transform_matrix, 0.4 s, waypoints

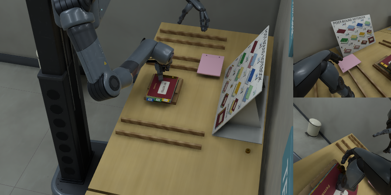R 329 55 45, 2 -1 -100, -12 99 -1, 18, tips 17 22 107, 26 70 109, 6 44 74, -13 40 66. L 436 298 159, -17 -45 -88, -96 27 5, 96, tips 17 12 122, 29 -105 124, 6 -107 125, -18 -107 121. Base. Camera 552 -1443 1288, -14 73 -67, 98 17 -2
right matrix: -0.992 -0.123 0.018 0.329 -0.123 0.992 -0.006 0.055 -0.018 -0.008 -1.000 0.045; gripper: 0.018; thumb: 0.017 0.022 0.107; index: 0.026 0.070 0.109; middle: 0.006 0.044 0.074; ring: -0.013 0.040 0.066
left matrix: -0.211 -0.962 -0.172 0.436 -0.853 0.268 -0.447 0.298 0.476 0.053 -0.878 0.159; gripper: 0.096; thumb: 0.017 0.012 0.122; index: 0.029 -0.105 0.124; middle: 0.006 -0.107 0.125; ring: -0.018 -0.107 0.121
base: 0.000 0.000 0.000

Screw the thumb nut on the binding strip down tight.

right matrix: -0.558 -0.830 0.010 0.326 -0.830 0.558 -0.004 0.053 -0.002 -0.010 -1.000 0.046; ring: -0.013 0.041 0.066
left matrix: -0.213 -0.962 -0.171 0.435 -0.853 0.268 -0.448 0.299 0.477 0.051 -0.878 0.158; thumb: 0.017 0.013 0.122; middle: 0.006 -0.107 0.124; ring: -0.018 -0.106 0.121
